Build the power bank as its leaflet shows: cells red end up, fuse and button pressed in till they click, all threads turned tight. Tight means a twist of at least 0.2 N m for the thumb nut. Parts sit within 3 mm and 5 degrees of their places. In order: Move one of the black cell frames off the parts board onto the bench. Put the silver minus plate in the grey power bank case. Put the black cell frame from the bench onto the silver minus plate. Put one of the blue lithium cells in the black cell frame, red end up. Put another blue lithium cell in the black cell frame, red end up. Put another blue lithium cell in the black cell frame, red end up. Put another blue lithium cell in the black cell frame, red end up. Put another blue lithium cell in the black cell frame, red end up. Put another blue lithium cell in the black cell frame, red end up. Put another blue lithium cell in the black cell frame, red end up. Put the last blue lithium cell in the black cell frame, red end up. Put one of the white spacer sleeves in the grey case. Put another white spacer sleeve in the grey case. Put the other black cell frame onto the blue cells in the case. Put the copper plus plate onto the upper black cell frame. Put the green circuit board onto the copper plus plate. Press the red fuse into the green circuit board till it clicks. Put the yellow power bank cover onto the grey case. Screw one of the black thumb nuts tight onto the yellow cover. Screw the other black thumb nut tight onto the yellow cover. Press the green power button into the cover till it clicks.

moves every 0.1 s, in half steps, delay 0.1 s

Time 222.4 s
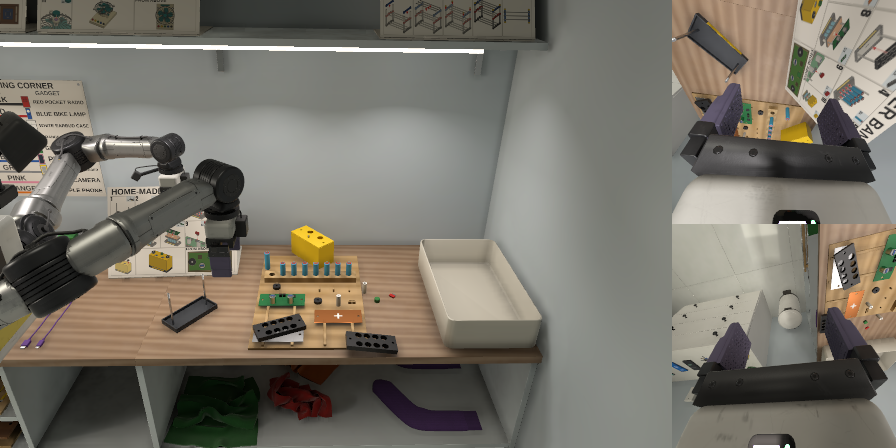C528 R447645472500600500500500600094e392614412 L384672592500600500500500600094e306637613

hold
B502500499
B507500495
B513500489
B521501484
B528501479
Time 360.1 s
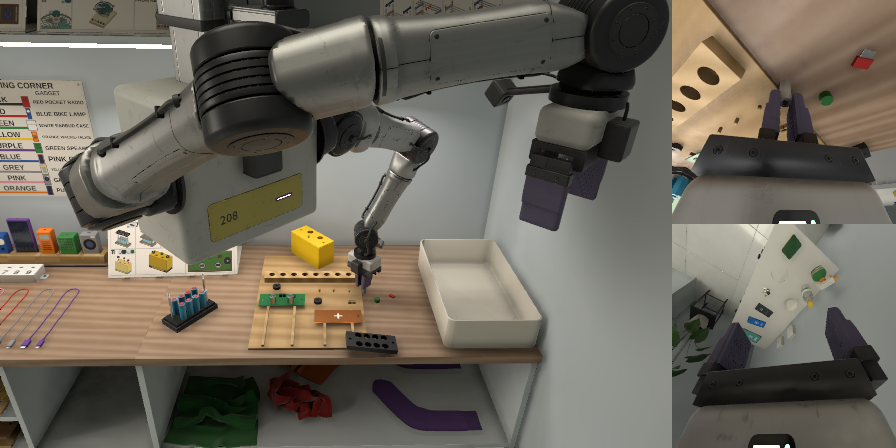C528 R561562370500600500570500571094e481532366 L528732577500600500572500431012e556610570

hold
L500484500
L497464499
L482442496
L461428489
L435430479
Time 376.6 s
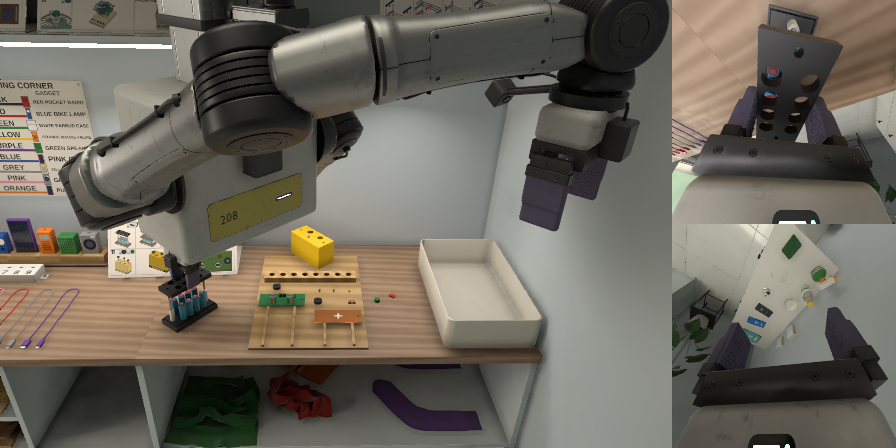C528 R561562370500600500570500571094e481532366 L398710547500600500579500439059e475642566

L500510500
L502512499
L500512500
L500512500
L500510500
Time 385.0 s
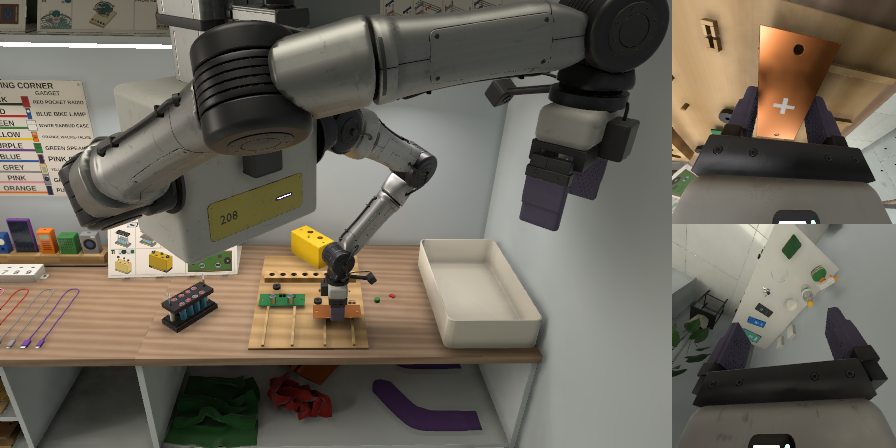C528 R561562370500600500570500571094e481532366 L504729543500600501506501400059e555623564

L403444503498478501500e472514515
L394452503498476501500
L390462505500474500500
L386470505500474500500
L386478505500474500500
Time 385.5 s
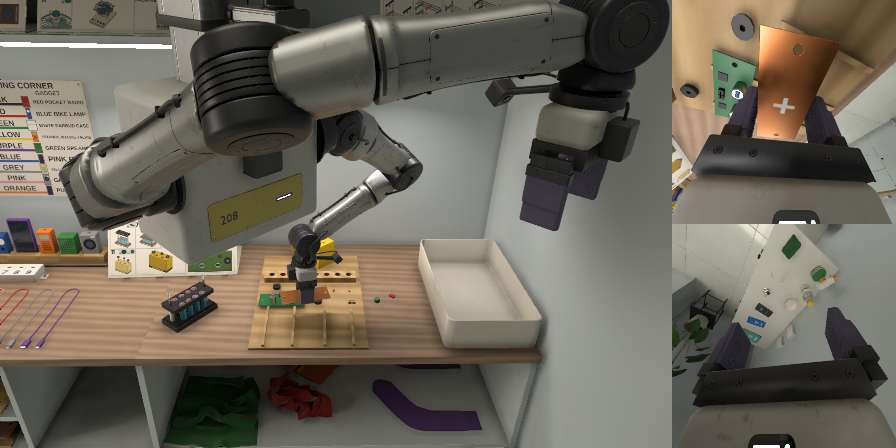C528 R561562370500600500570500571094e481532366 L477717544500600500527500404059e543630568

L386482505500474500500
L386482505500474500500
L383482504500474500500
L386480505500474500500e405532504
L386480505500474500500e403528500
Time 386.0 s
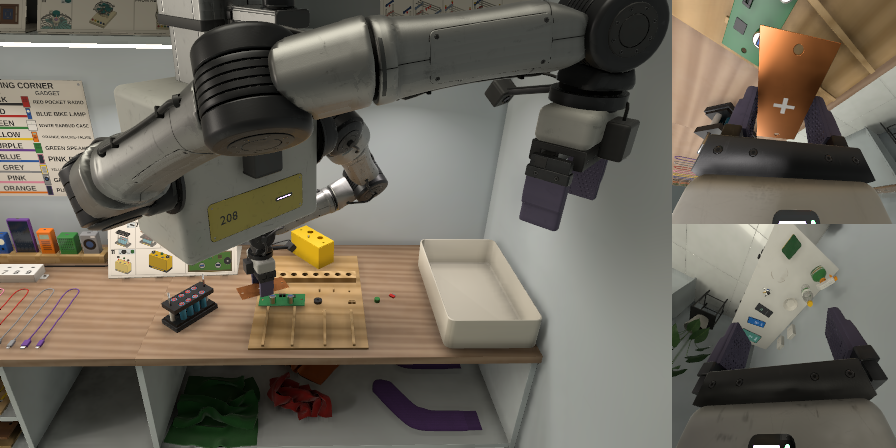C528 R561562370500600500570500571094e481532366 L447712545500600500549500413059e520640571

L386482505501474502500
L386482505501474502500
L386482505500474500500
L384484506500474500500
L386492505500474500500
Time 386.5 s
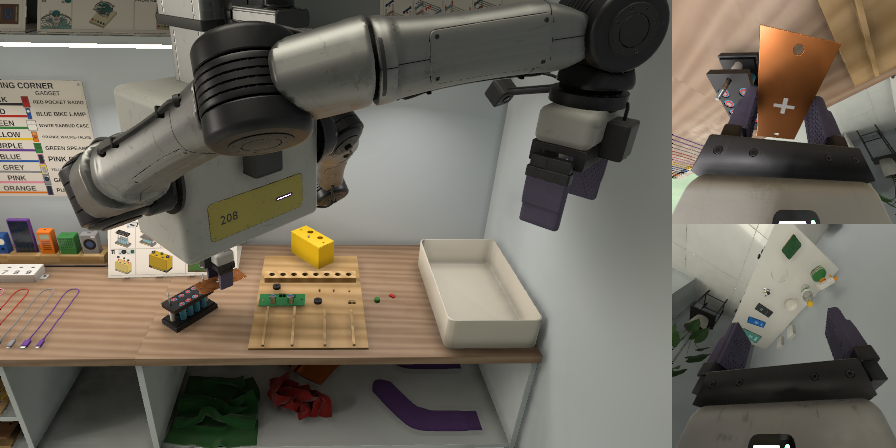C528 R561562370500600500570500571094e481532366 L416708546500600500569500427059e492642570

L394502503501476502500e400500477
L418508502501480502500e425502476
L445512501501486502500
L475510504
hold
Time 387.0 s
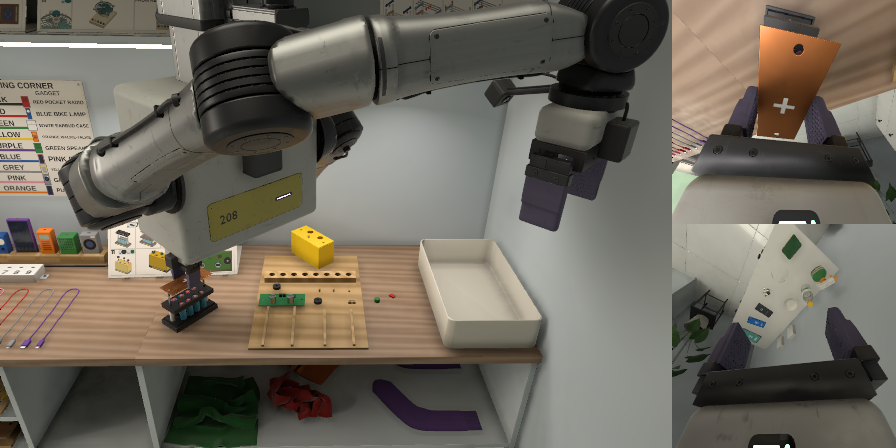C528 R561562370500600500570500571094e481532366 L398710547500600500579500439059e475642566

hold
hold
hold
L500506500
L502510499
L501512497
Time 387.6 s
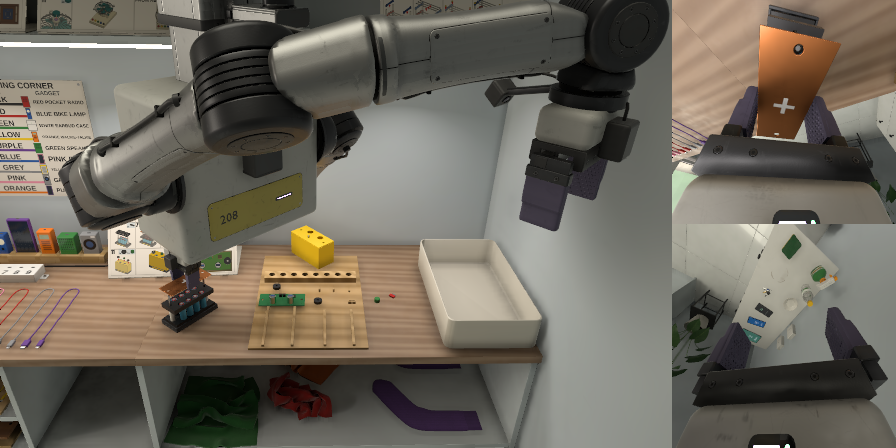C528 R561562370500600500570500571094e481532366 L398711547499600500579500438059e475643565

L499512498500498500500
L500512500
L500512500
L500512500
L500512500
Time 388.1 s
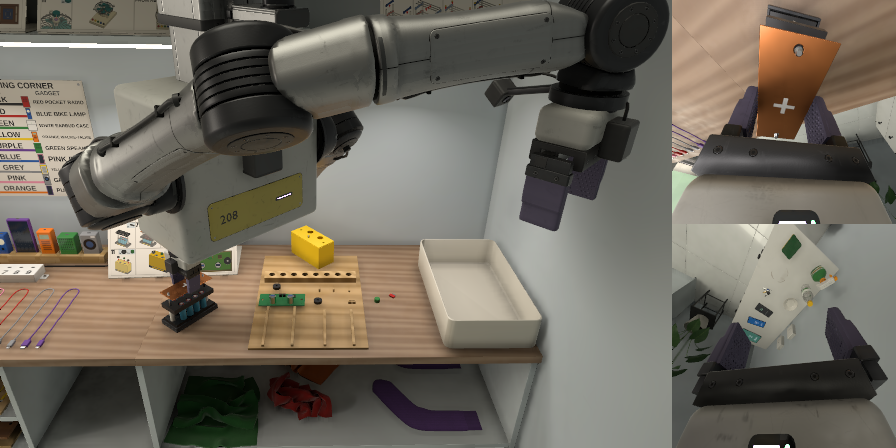C528 R561562370500600500570500571094e481532366 L398714547500600500579500439059e474644564

L500510500
L500510500
L500512500
L500512500
L500512500
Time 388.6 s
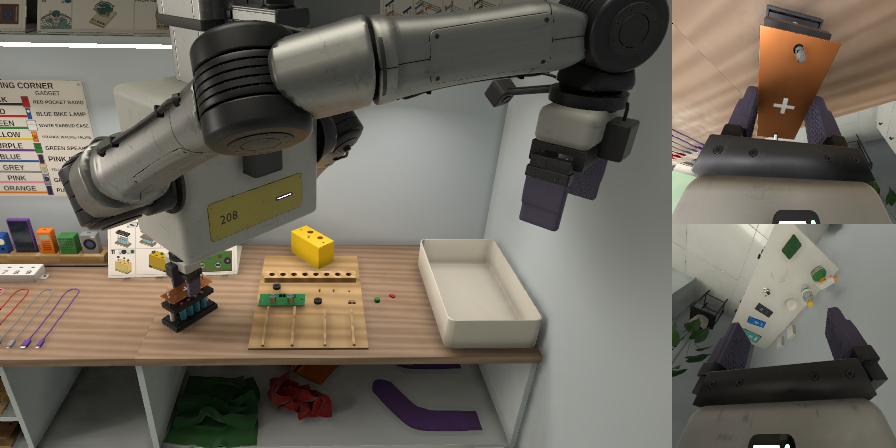C528 R561562370500600500570500571094e481532366 L398717547500600500579500439059e474644563

L500510500
L500510500
L500510500
L500512500
L500512500
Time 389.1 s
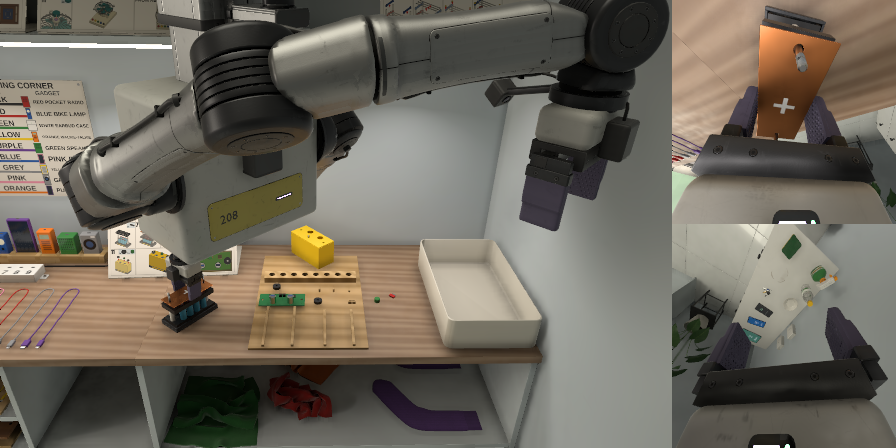C528 R561562370500600500570500571094e481532366 L398720547499600500579500439059e473645562

L500510500
L500506500500500500510
L500504500500500500508
hold
hold
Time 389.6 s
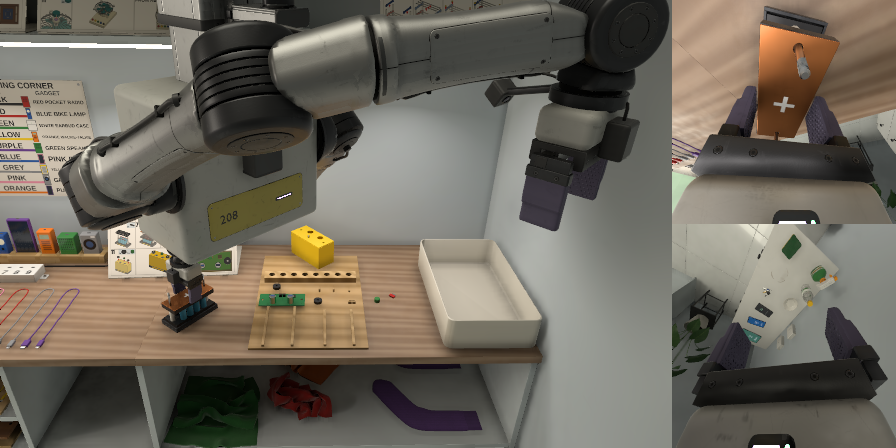C528 R561562370500600500570500571094e481532366 L398722547500600500579500439068e473646561

hold
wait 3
L501482502
L505460502500502500504
L526440507500510500500e537488528
L548434511499520498500
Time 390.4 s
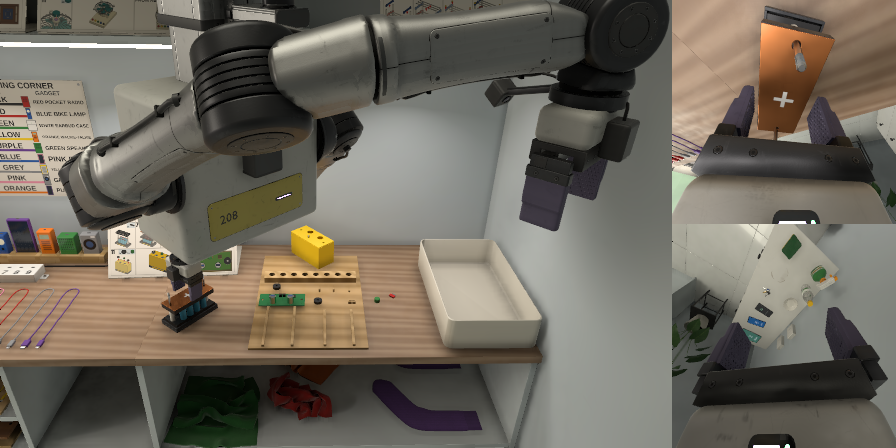C528 R561562370500600500570500571094e481532366 L399716547499600500579501438068e476644565

L576452517499528498500
L589474520500534500500
L598500520500538500500
L598514520500538500500
L597526522499536498500e595500501
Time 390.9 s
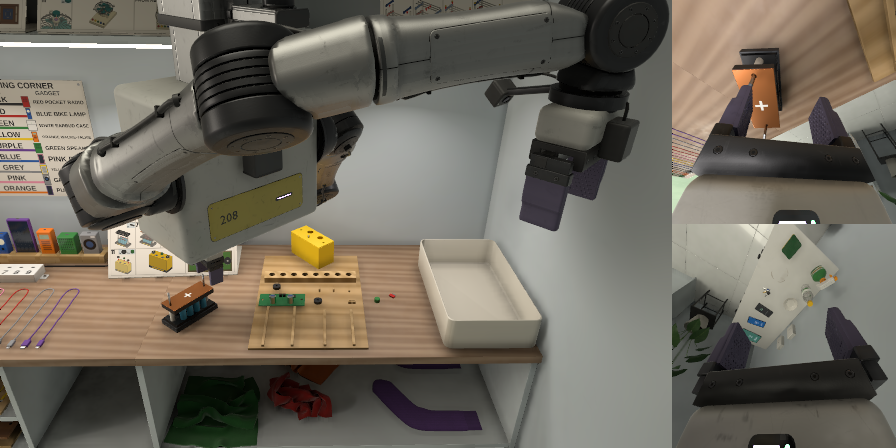C528 R561562370500600500570500571094e481532366 L420708552499600500558501418071e499642571

L597534522499536498500
L596540521500538500500
L596540521500538500500
L597540522500536500500
L596540521500536500500
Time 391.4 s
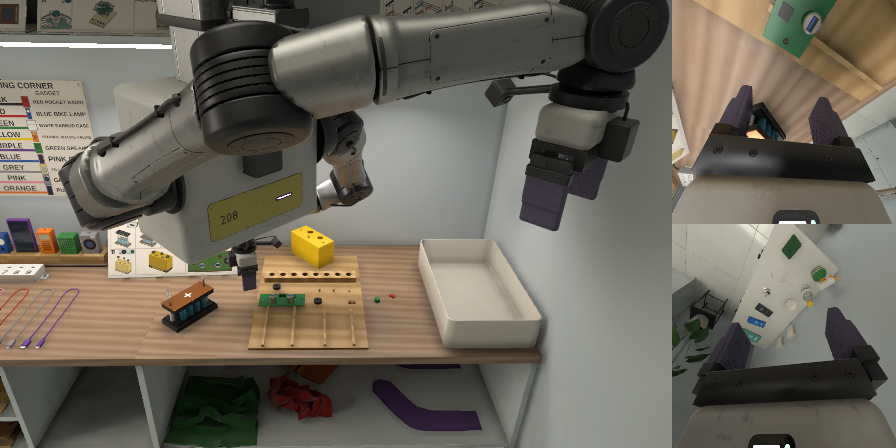C528 R561562370500600500570500571094e481532366 L445718557500600500527500404071e522640570

L591540519500534500500
L578540516500530500500
L554540513500520500500e532502484
L528536506500510500500
L507522501
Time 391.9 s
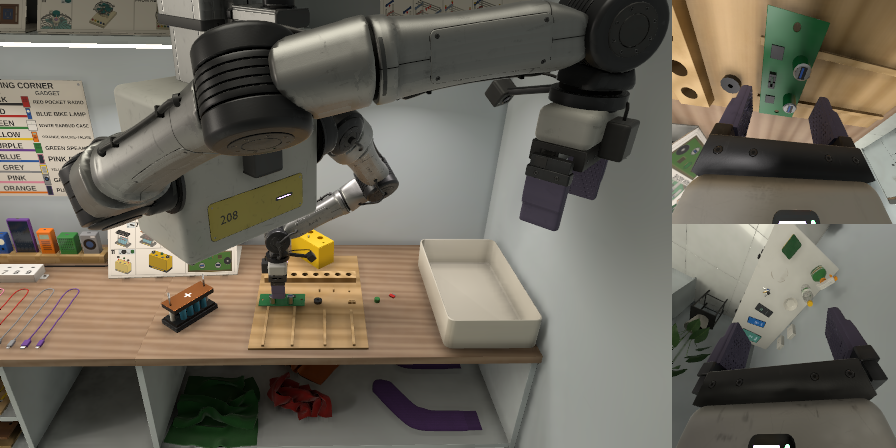C528 R561562370500600500570500571094e481532366 L464728561500600500503500400071e533638567

hold
hold
hold
L500514500
L500528500
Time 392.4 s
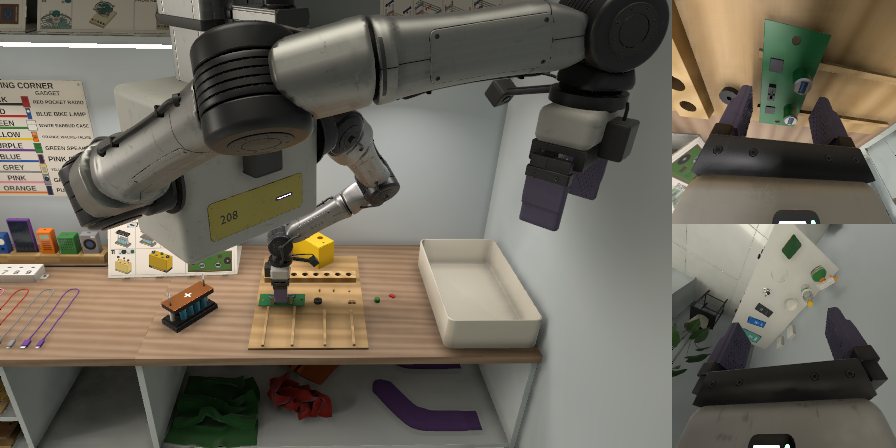C528 R561562370500600500570500571094e481532366 L465730562500600500502500400071e533639566

L499532498
L499524498
L500516500
L501508502
hold
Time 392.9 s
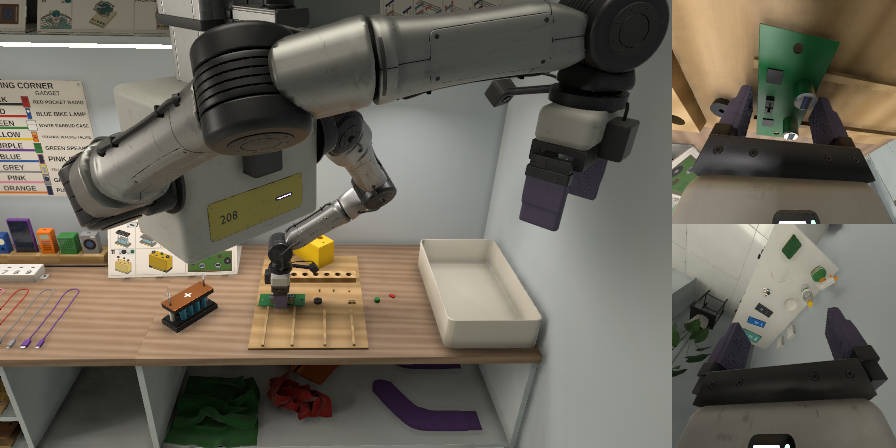C528 R561562370500600500570500571094e481532366 L465736561500600500502500400071e530642565

hold
L500500500500500500460
L500500500500500500460
L500500500500500500460
L500500500500500500460
L500500500500500500460
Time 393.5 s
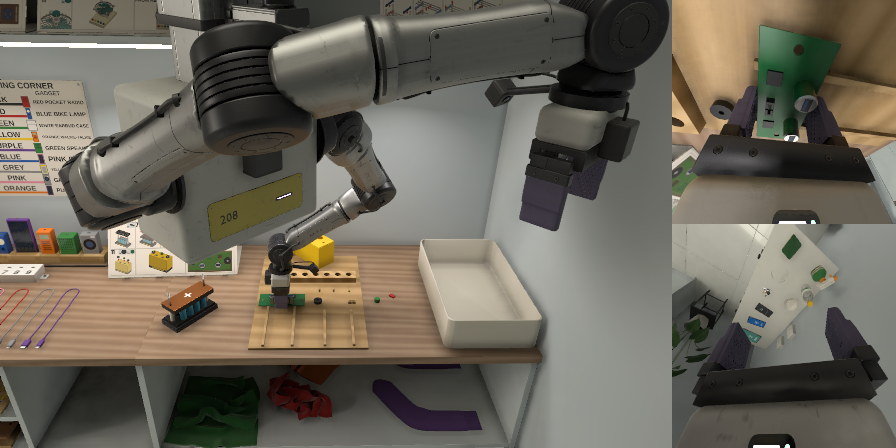C528 R561562370500600500570500571094e481532366 L465736562500600500502500400060e530642565

L500500500500500500490
L500500500500500500490
L500500500500500500490
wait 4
L497480499500502500500
L492458497500508500500
L473440496500528500500
L451436492500546500500
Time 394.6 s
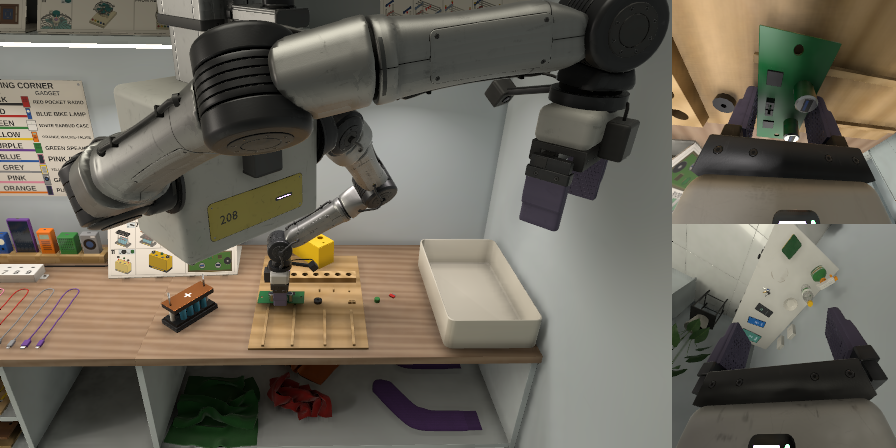C528 R561562370500600500570500571094e481532366 L463731561500600500498500400059e532639566

L434444485500558500500
L431456484499564498500e467532483
L432466485499566498500
L431470484500566500500
L431472484501566502500
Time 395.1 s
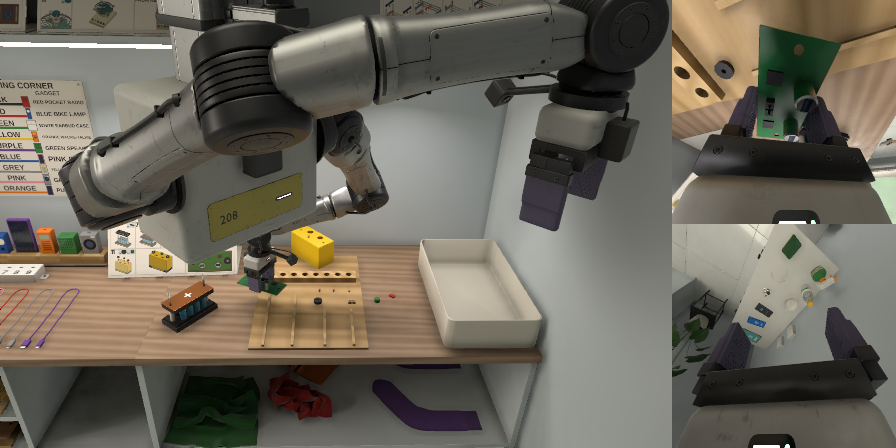C528 R561562370500600500570500571094e481532366 L447718558500600500445500416059e523647563

L432472485500566500500
L432472485500566500500e444528484
L430472486500566500500e441520490
L432474485500566500500
L431474484500566500500e436516485
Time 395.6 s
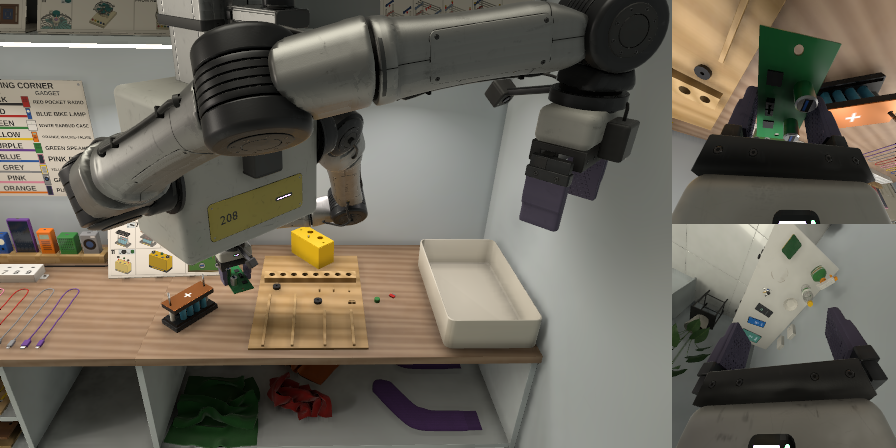C528 R561562370500600500570500571094e481532366 L429711554500600500407500462059e508654558

L433482483500566500500e435512486
L432488485500566500500e435506491
L432494485501566502500e433506487
L431498484501566502500e434508480
L434504485500564500500e435504482
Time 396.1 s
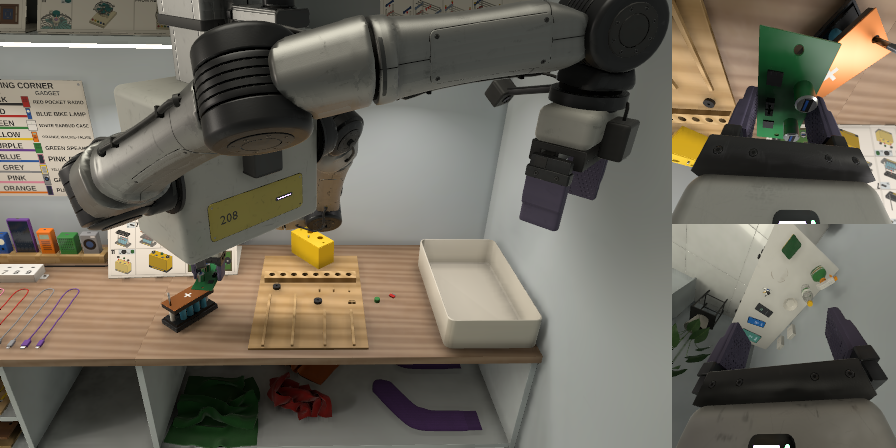C528 R561562370500600500570500571094e481532366 L411707550500600500402500522059e490656554

L439506486500560500500e437504478
L453508491500546500500e451506475
L469512491500532500500e468506476
L484508495501518502500
L495502498501506502500
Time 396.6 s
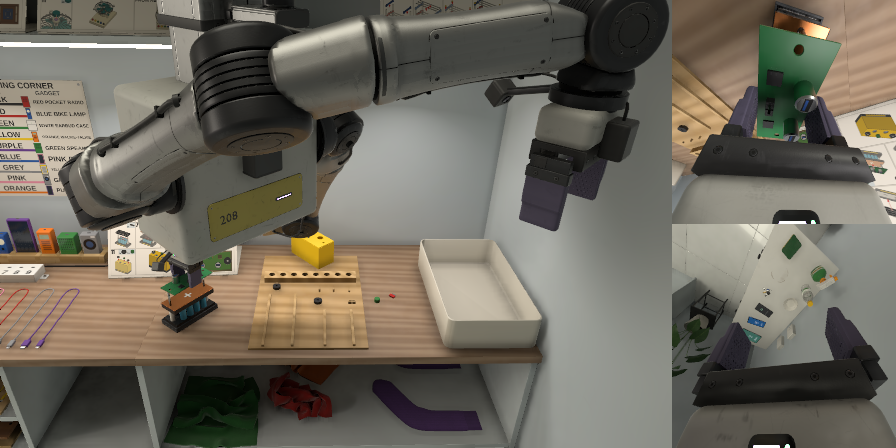C528 R561562370500600500570500571094e481532366 L398710547500600500420500560059e479657549

hold
hold
L500502500
L499504503
L499508503
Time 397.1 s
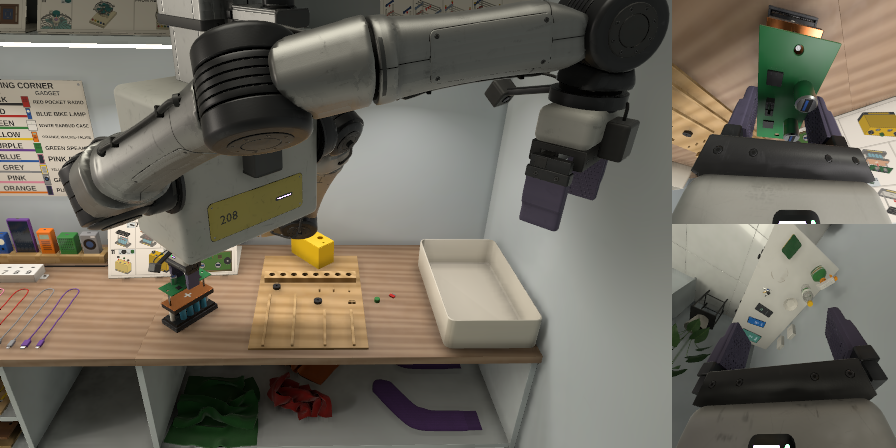C528 R561562370500600500570500571094e481532366 L398710547500600500421500561059e479657549

L501510502
L500512500
L500512500
L500510500
L500510500
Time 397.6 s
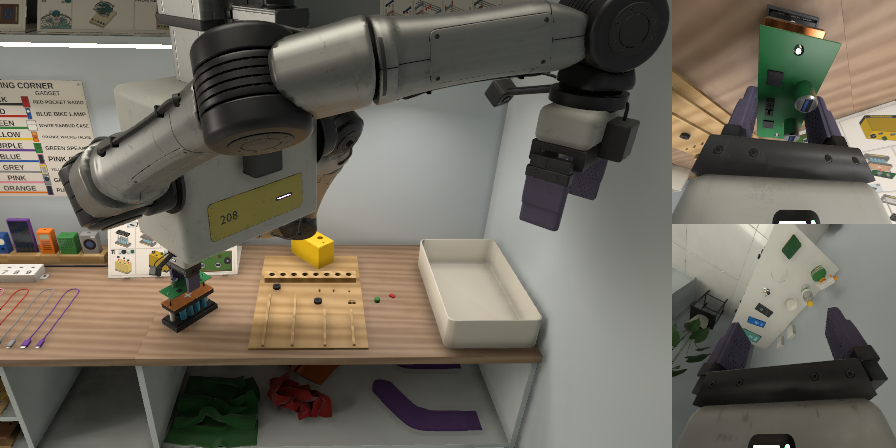C528 R561562370500600500570500571094e481532366 L398713547500600500421500561059e479657548

L500510500
L500510500
L500512500
L500512500
L500510500
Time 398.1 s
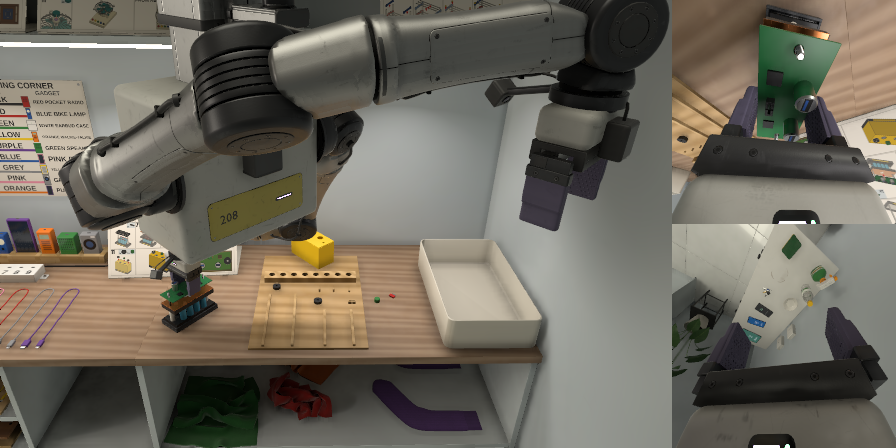C528 R561562370500600500570500571094e481532366 L398716547500600500421500561059e479658548

L500510500
L500510500
L500510500
L500510500
L500512500
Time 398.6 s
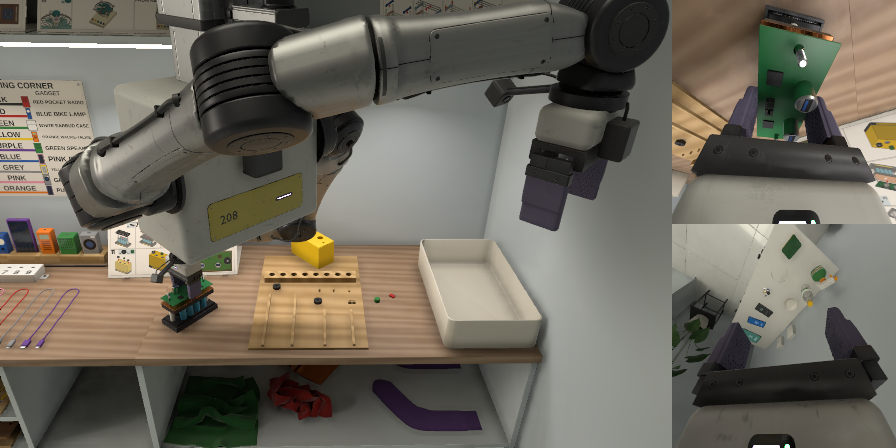C528 R561562370500600500570500571094e481532366 L398719547500600500421500561059e479658547

L500512500
L500508500
L500506500500500500510
L500504500500500500508
hold
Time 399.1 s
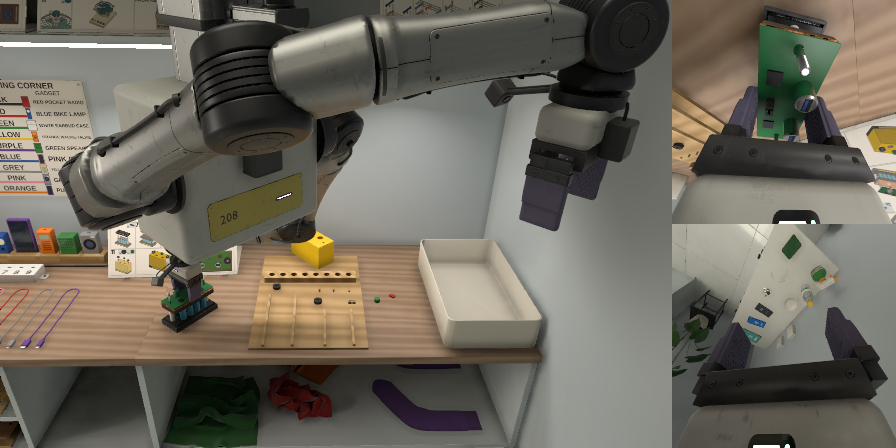C528 R561562370500600500570500571094e481532366 L398721547500600500421500561059e478658546

hold
hold
hold
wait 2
L500480500
L503458501500498500461
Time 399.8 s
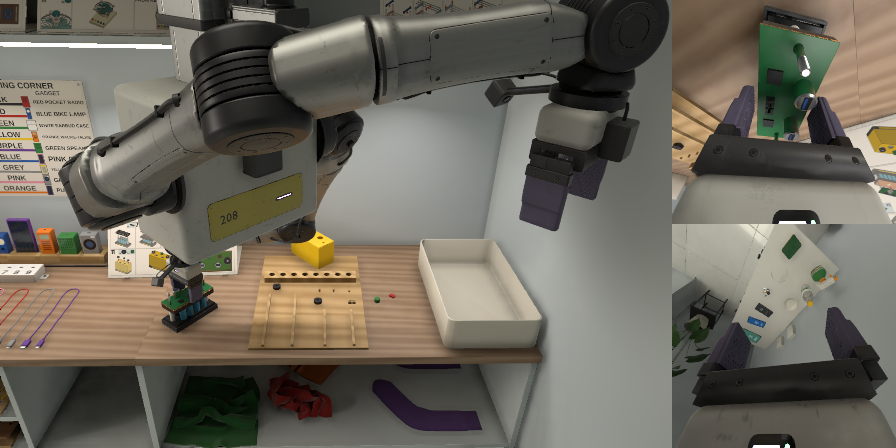C528 R561562370500600500570500571094e481532366 L398721547500600500421500561067e478658546

L522440504496486502500
L548436507491472505500
L578456512488456506500
L597482513483446506500
L605500512480440506500
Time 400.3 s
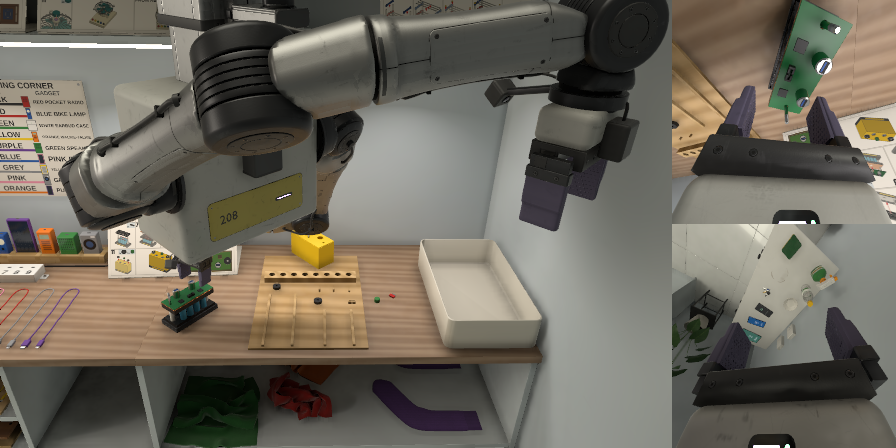C528 R561562370500600500570500571094e481532366 L409708549497600493409499540055e495655557

L607506512479438504500
L607508512478438500500
L609510511479440498500e579466527
L609508511479440498500e570466523
L610508513479440495500e563462522
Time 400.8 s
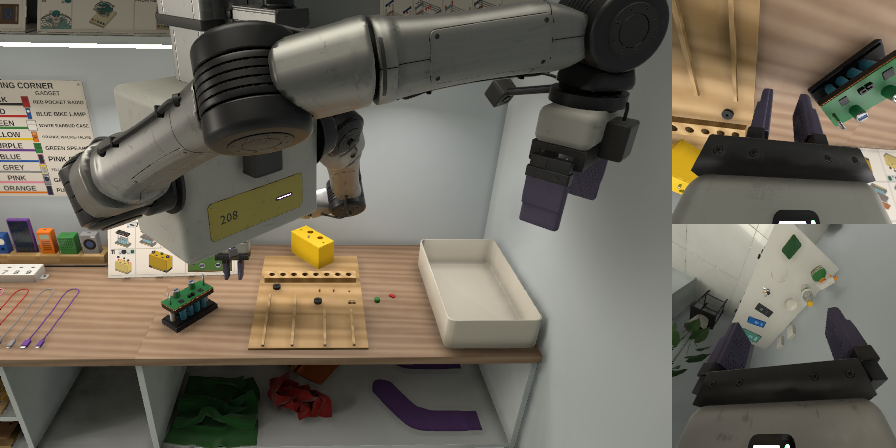C528 R561562370500600500570500571094e481532366 L437709552504597475401500486028e517646565

L609508516480440492500e552460523
L609508516480440492500e546462519
L610508518481440489500e542466517
L612508517484438486500
L610506518486438485500
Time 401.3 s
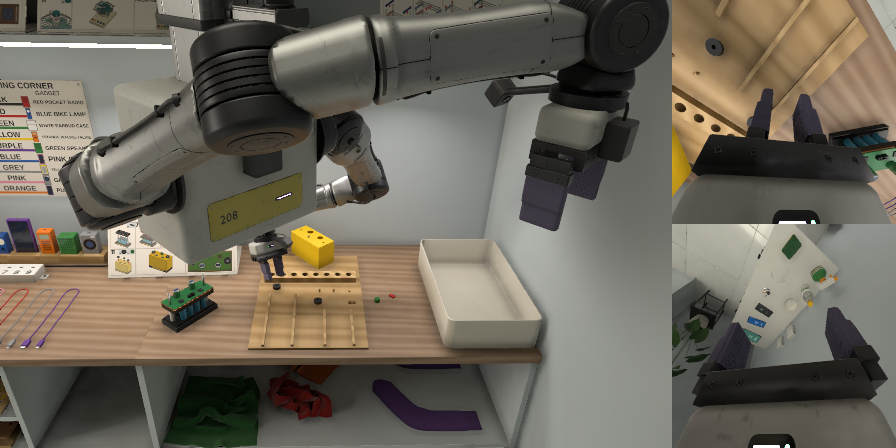C528 R561562370500600500570500571094e481532366 L467711556527590467423500437028e530636570

L608506519487440484500
L612506521489440483500
L612506521490440480500
L610506522494440480500
L608506523496440479500
